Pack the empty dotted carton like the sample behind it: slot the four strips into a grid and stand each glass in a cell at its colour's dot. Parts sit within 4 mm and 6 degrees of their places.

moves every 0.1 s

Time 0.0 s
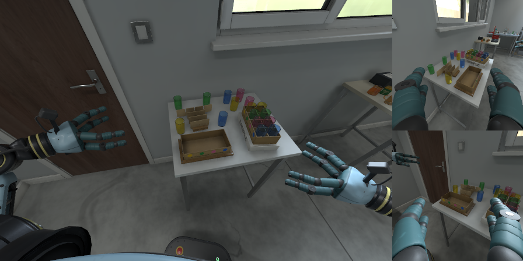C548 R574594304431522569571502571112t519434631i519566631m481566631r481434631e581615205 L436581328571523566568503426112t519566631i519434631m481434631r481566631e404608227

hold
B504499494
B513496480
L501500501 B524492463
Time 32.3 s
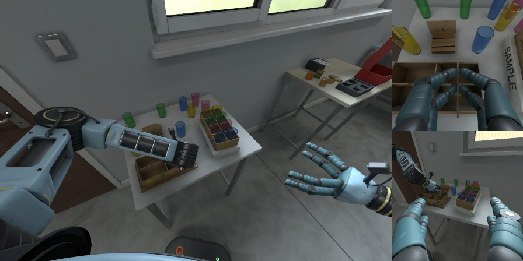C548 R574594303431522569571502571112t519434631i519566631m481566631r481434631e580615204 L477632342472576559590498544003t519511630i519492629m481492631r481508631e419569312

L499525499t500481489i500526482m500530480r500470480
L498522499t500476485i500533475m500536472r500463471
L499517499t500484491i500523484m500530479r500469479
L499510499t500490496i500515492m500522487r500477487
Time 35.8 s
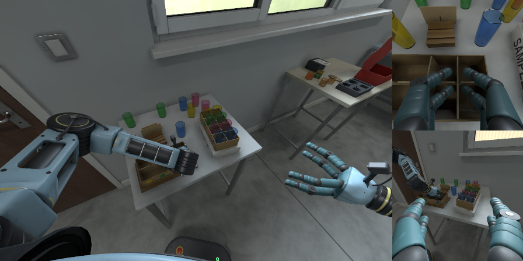C548 R574594303431522569571502571112t519434631i519566631m481566631r481434631e580615204 L477643342472576559590499544017t519516631i519484631m481485631r481514631e421573312

hold
L499498499i500501500
L499489499
L499477499
L500461500t500499500i500501500
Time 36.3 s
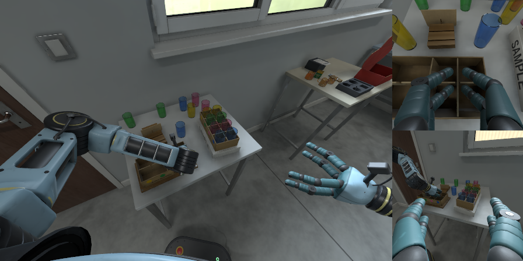C548 R574594303431522569571502571112t519434631i519566631m481566631r481434631e580615204 L477640342473576559590498544014t519515631i519485631m481485631r481514631e420571312

L500448500
L500441499
L499441498e495469502
L499451498e498468502
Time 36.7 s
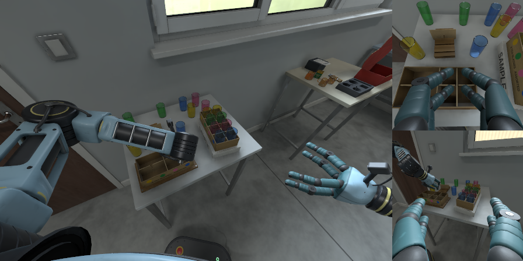C548 R574594303431522569571502571112t519434631i519566631m481566631r481434631e580615204 L477620342473576559590498544013t519514631i519485631m481485631r481514631e417562312

L499464499e498475501
L499479499e500484501
hold
hold
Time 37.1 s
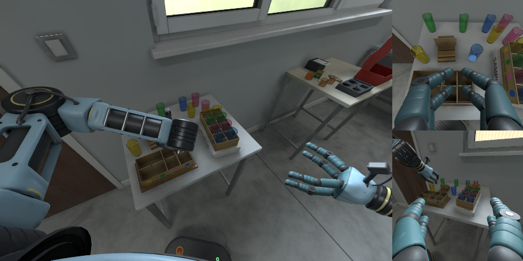C548 R574594303431522569571502571112t519434631i519566631m481566631r481434631e580615204 L477611341473576559590498544013t519514631i519485631m481485631r481514631e416555313

hold
hold
B501497502
B505491507
B510484513
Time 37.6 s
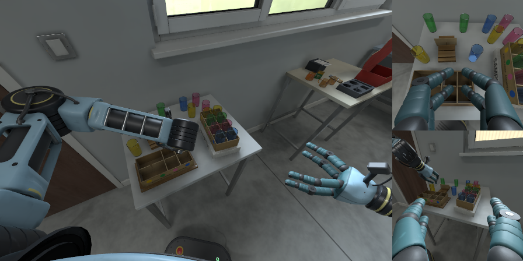C548 R574594304431522569571501571112t519434631i519566631m481566631r481434631e581615205 L477611342473576559590498544013t519514631i519485631m481485631r481514631e418555313

B514477519
B518470525
B522463530
B525458534
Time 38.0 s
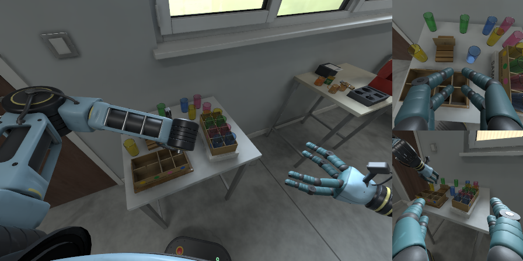C548 R574594304431522569571502571112t519434631i519566631m481566631r481434631e584615207 L477611342473576559590498544013t519514631i519485631m481485631r481514631e419555313

B528454538
B531450542
B534446545
B536443547
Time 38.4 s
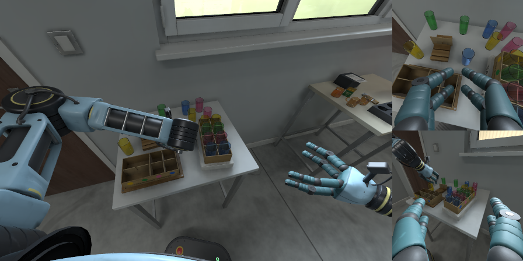C548 R574594304431522569571502571112t519434631i519566631m481566631r481434631e581615205 L477611342472576559590498544013t519514631i519485631m481485631r481514631e417555313

B536442549
B537441549
B537441549
B536442548
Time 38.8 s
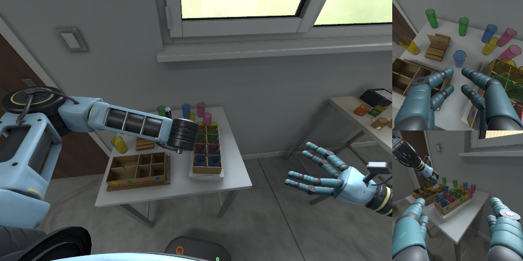C548 R574594304431522569571502571112t519434631i519566631m481566631r481434631e580615205 L477611342472576559590499544013t519514631i519485631m481485631r481514631e416555313

B535445547
B533447544
B531451541
B528455538
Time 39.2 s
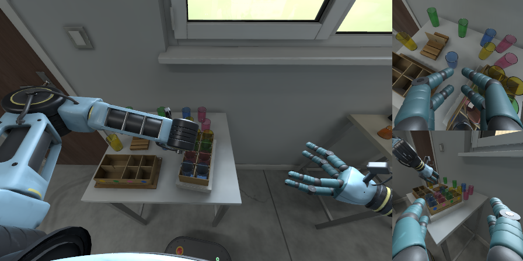C548 R573594303431522569571502571112t519434631i519566631m481566631r481434631e580615204 L476611341472576559590499544013t519514631i519485631m481485631r481514631e416555312

B524460534
B520465528
B517471523
B513478518
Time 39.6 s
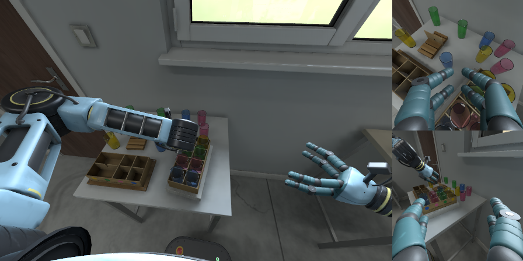C549 R573594303431522569571502571112t519434631i519566631m481566631r481434631e579615204 L476611341472576559590499544013t519514631i519485631m481485631r481514631e416555312

B509485512
B504493506
hold
hold
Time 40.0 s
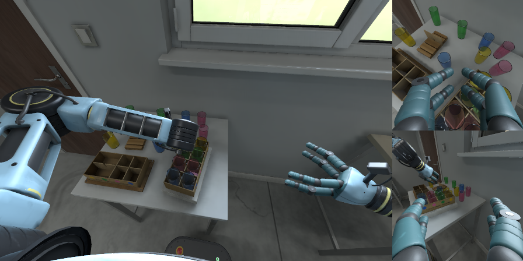C549 R573594303431522569571502571112t519434631i519566631m481566631r481434631e579615204 L476611341472576559590499544013t519514631i519485631m481485631r481514631e416555312

hold
hold
hold
hold
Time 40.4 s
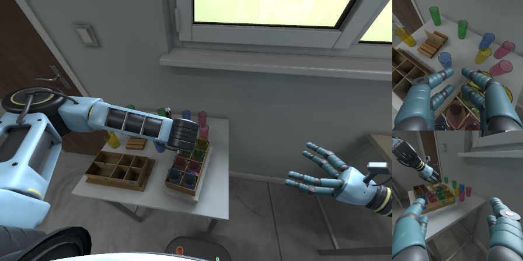C548 R574594303431522569571502571112t519434631i519566631m481566631r481434631e580615204 L477611341472576559590499544013t519514631i519485631m481485631r481514631e417555312

hold
hold
L492502505500496500500
L484505511500492500500
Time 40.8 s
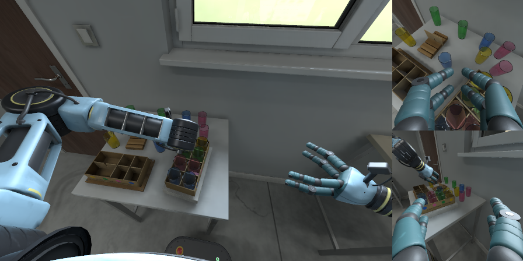C548 R574594303431522569571502571112t519434631i519566631m481566631r481434631e580615204 L476611342472576559589499545013t519514631i519485631m481485631r481514631e417555313

L474509519500486501500
L467511525500482501500
L463513528501480501500
L461513529501479501500
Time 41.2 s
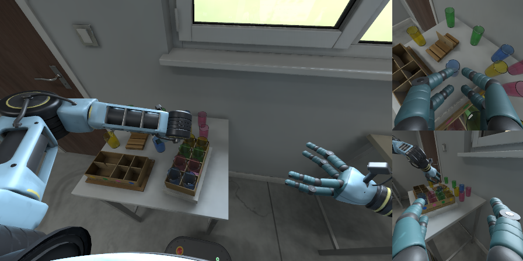C548 R574594303431522569571502571112t519434631i519566631m481566631r481434631e580615204 L465615350460576552578500562013t519514631i519485631m481485631r481514631e413557311

L461513529501478501500
L460513530501478501500
L460513530501479501500
L460512530501479501500
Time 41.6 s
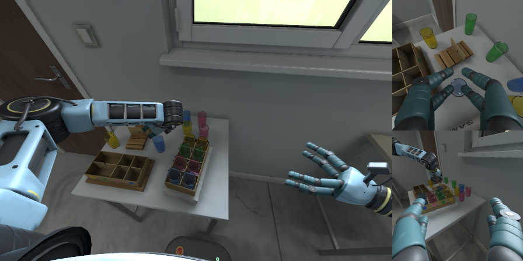C548 R574594303431522569571502571112t519434631i519566631m481566631r481434631e580615204 L450620361446575539558500581013t519514631i519485631m481485631r481514631e412560310

L461512530501479501500
L461513530501478501500
L461513530501478501500
L461513530501479501500
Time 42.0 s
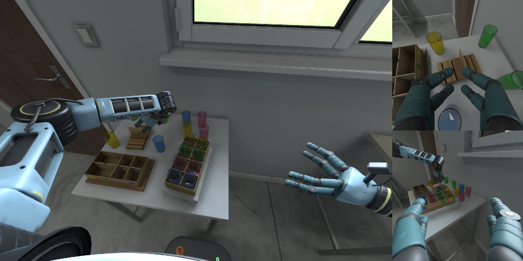C548 R574594303431522569571502571112t519434631i519566631m481566631r481434631e580615204 L436625372437574522534501594013t519514631i519485631m481485631r481514631e415563311

L462511529501480501500
L465511526501482501500
L475513519502487501500
L485514511502492500500
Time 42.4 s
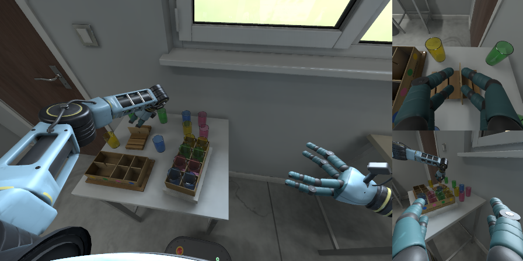C549 R574594303431522569571502571112t519434631i519566631m481566631r481434631e580615204 L423630381432573507511501599013t519514631i519485631m481485631r481514631e424567314

L494510504501497500500
hold
L500501499
hold
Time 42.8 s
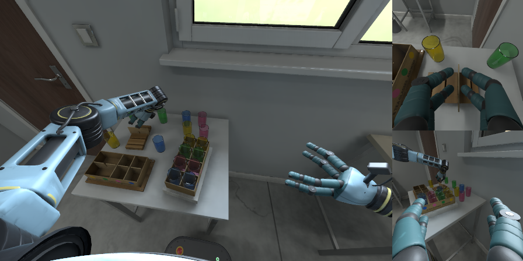C549 R574594303431522569571502571112t519434631i519566631m481566631r481434631e580615204 L422632383432573505508500600013t519514631i519485631m481485631r481514631e427568314

hold
L500507500
L500514501
L500518501
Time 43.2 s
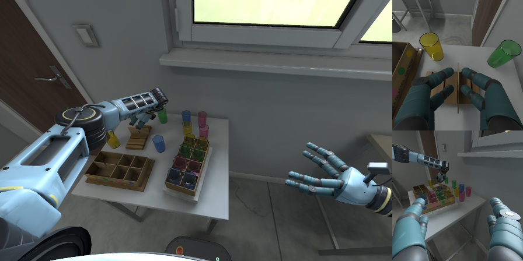C548 R574594303431522569571502571112t519434631i519566631m481566631r481434631e580615204 L422636383432573505508500600013t519514631i519485631m481485631r481514631e428570314

L500517501501500500500t500495500i500504500m500505500r500495500
L500515500
L500513499t500495500i500505500r500495500
L499509498t500495500i500505500m500505500r500495500
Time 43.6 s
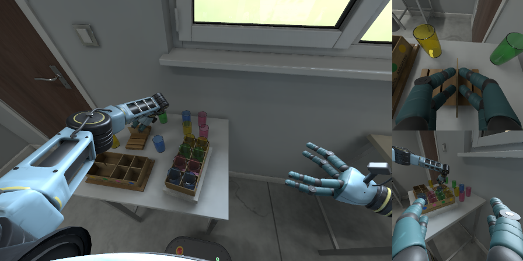C549 R574594303431522569571502571112t519434631i519566631m481566631r481434631e580615204 L422642383432573505508500600004t519509631i519490631m481490631r481510631e432573314

Lt500495500i500505500m500505500r500495500
Lt500496500i500505500m500505500r500495500
L500499499t500499499i500501499m500502499r500498499
Lt500493496i500511495m500511494r500488494
L499498499t500497498i500504498m500505497r500495497
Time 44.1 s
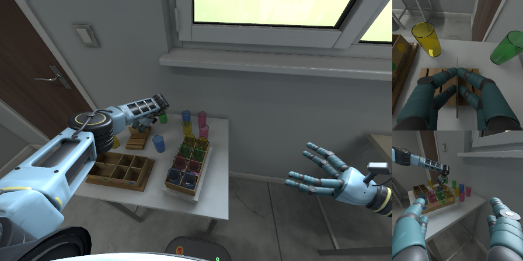C549 R574594303431522569571502571112t519434631i519566631m481566631r481434631e580615204 L422642384432573506508500600000t519505630i519493631m481492631r481507631e432574314

L499488499t500495498i500507497m500509496r500491496
L499475498500501500500t500498499i500503498m500504498r500496498
L499461495500504500500
L496453489500507500500
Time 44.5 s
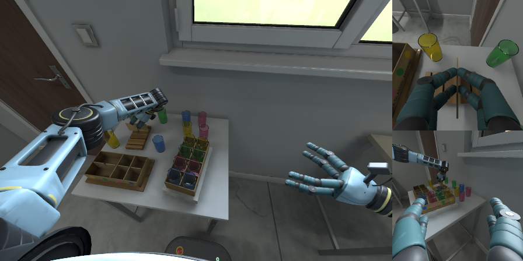C549 R574594303431522569571502571112t519434631i519566631m481566631r481434631e580615204 L421632383432573508511499599000t519506630i519493630m481492631r481507631e427569314

L492461483500512500500m500505498r500495498
L490475477499517500500i500504499
L489488474499520500500t500498499i500503499
L489493473499521500500
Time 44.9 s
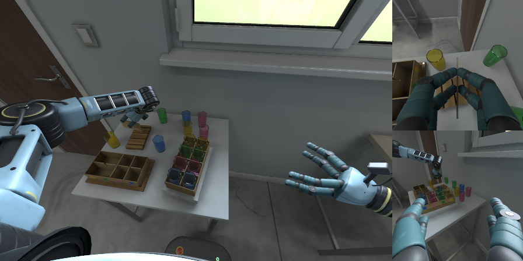C548 R574594303431522569571502571112t519434631i519566631m481566631r481434631e580615204 L419623376436573523532499595000t519506630i519492630m481492631r481507631e409562308

L488496473499521500500
L489497473499521500500
L489497473499521500500
L489497473499521500500
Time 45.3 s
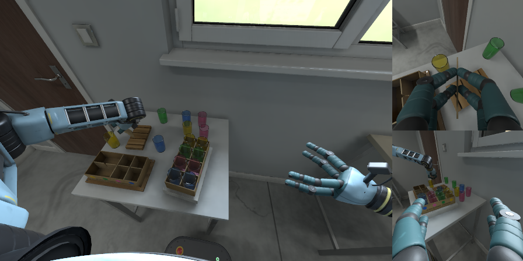C548 R574594303431522569571502571112t519434631i519566631m481566631r481434631e581615204 L415622367444573539556500583000t519506630i519492630m481492631r481507631e394559297

L489497473500521500500
L489496474500521500500
L489496474500521500500
L489496474500521500500
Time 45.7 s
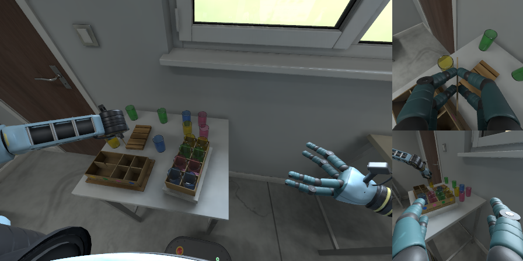C548 R574594303431522569571502571112t519434631i519566631m481566631r481434631e581615204 L411621358456573553576499565000t519506630i519492630m481492631r481507631e382558282

L489497474500521500500
L489497474499521500500
L489496475499521499500
L489496475500521499500
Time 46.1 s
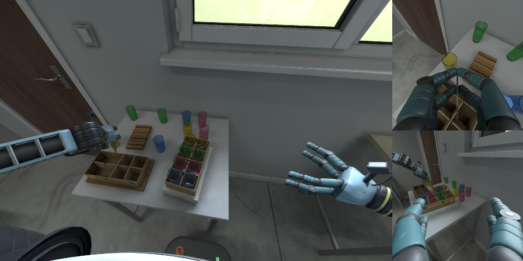C548 R574594304431522569571502571112t519434631i519566631m481566631r481434631e581615205 L407620349472573562591500542000t519506630i519492630m481492631r481507631e375558263

L489496475500521500500e494501439
L489496474500521500500
L489496475500521500500
L489496475500521499500
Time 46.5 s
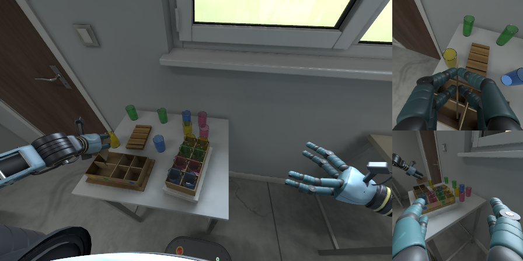C548 R574594304431522569571502571112t519434631i519566631m481566631r481434631e581615205 L404618340489573567599500516000t519506630i519492630m481492631r481507631e374557241

L489496475500522500500
L489497476501521500500
L490506480501519500500
L491515484501515500500
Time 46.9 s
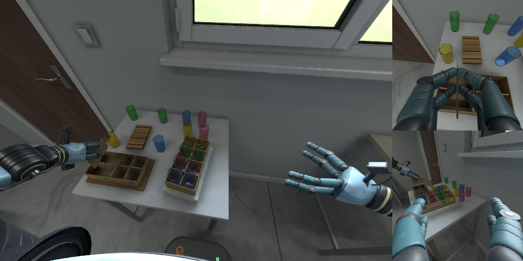C548 R574594304431522569571502571112t519434631i519566631m481566631r481434631e581615205 L401618333505573568600500494000t519506630i519492630m481492631r481507631e377551227

L494521490500509500500
L497521495500504500500
L500515498500502500500
hold
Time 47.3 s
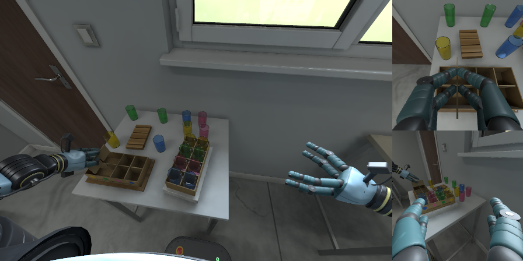C548 R574594304431522569571502571112t519434631i519566631m481566631r481434631e581615205 L399626330511573568599500485000t519506630i519492630m481492631r481507631e378549228

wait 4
L501499500
hold
L501499500
L501500500
hold
hold
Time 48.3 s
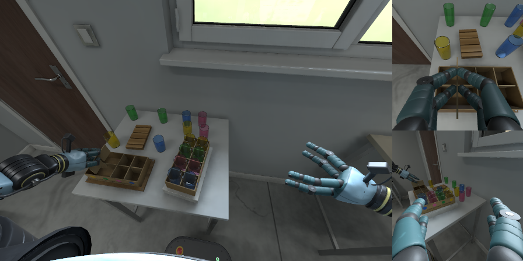C548 R574594304431522569571502571112t519434631i519566631m481566631r481434631e581615205 L399626330511573568599500485000t519506630i519492630m481492631r481507631e377549228

hold
L500502500
L500504501
L500506501
L500506501
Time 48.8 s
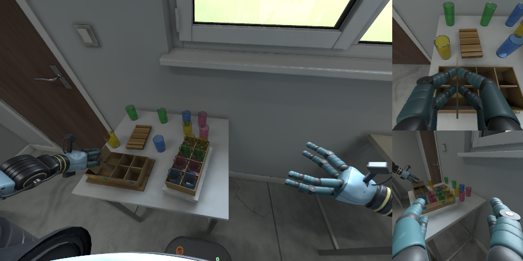C548 R574594304431522569571502571112t519434631i519566631m481566631r481434631e581615205 L399627331511573568599500485000t519506630i519492630m481492631r481507631e377550229

L500510500
L501515499
L501520499
L501524500
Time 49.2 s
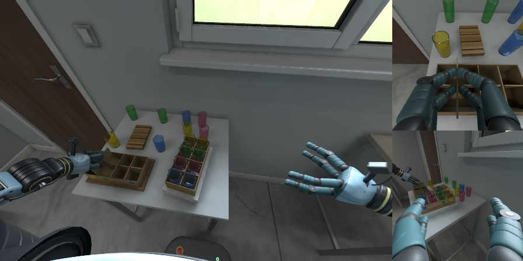C548 R574594304431522569571502571112t519434631i519566631m481566631r481434631e581615205 L399633331511573568599500485000t519506630i519492630m481492631r481507631e376553230

L500525500
L500524500
L501519499
L501513499
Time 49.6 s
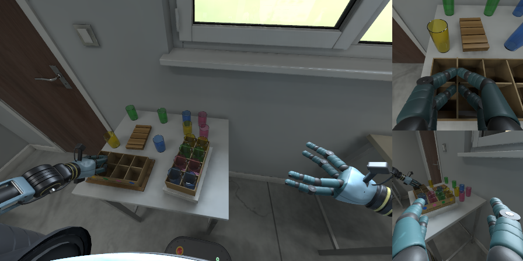C548 R574594304431522569571502571112t519434631i519566631m481566631r481434631e581615205 L399641331511573568599500485000t519506630i519492630m481492631r481507631e376559233

hold
L500502499
hold
hold
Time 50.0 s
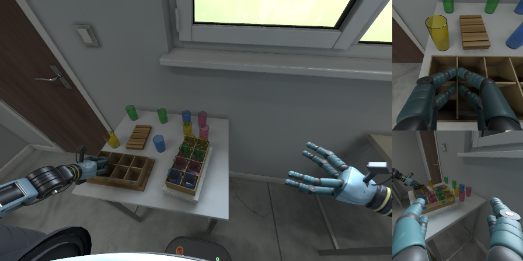C548 R574594304431522569571502571112t519434631i519566631m481566631r481434631e581615205 L399643331511573568599500485000t519506630i519492630m481492631r481507631e376560233

Lt500499499
Lt500501500i500501499m500502499r500498499
Lt500506501i500496500m500497500r500503500
Lt500508501i500493501m500494500r500506500
Lm500494500r500507500
Lr500505500
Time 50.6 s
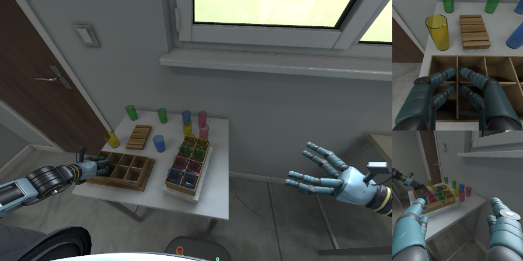C548 R574594304431522569571502571112t519434631i519566631m481566631r481434631e581615205 L399643331511573568599500485009t519513631i519488631m481487631r481512631e376560233

Lm500498500
hold
hold
hold
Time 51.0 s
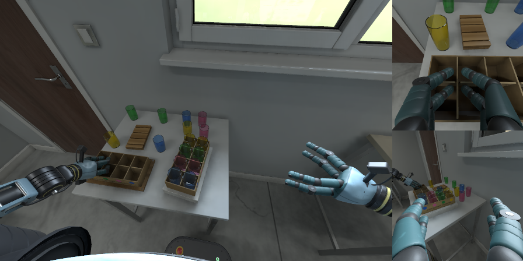C548 R574594304431522569571502571112t519434631i519566631m481566631r481434631e581615205 L399643331511573568599500485012t519514631i519486631m481486631r481515631e376560233

L501488500
L502475500500501499500t500506500i500494500m500495500r500505500e501486494
Re498498499 L508462503500502499500t500518500i500482500m500483500r500517500e501480494
L516458508501504500500t500524500i500476500m500476500r500524500
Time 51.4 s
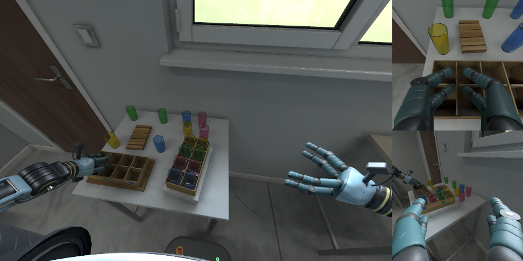C548 R574594304431522569571502571112t519434631i519566631m481566631r481434631e581615205 L400636331512573567599499484024t519520632i519481631m481481631r481519631e376556232

L532468517501508500500
L545482525501512500500
L554493530501515500500
L556497532501515500500
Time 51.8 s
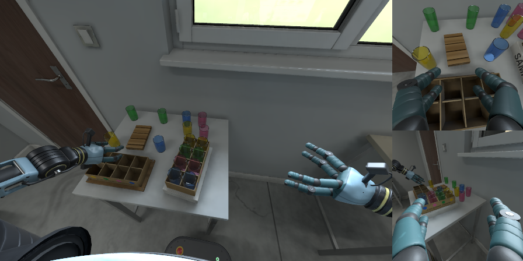C548 R574595304431522569571502571112t519434631i519566631m481566631r481434631e580616205 L414628339520572566596499471061t519539631i519462631m481462631r481538631e374555241

L556497531501515500500
L556497531501515500500
L556496530501515500500
L555497530501515500500
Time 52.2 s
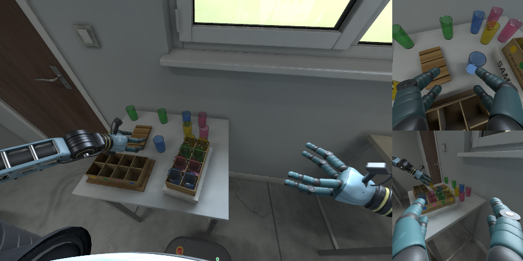C548 R574595304431522569571502571112t519434631i519566631m481566631r481434631e580615205 L435627351532572561589500454061t519539631i519461631m481461631r481539631e375558261

L553497529502514500500
L549498526502513499500
L536503519501509499500
L522508511501506500500
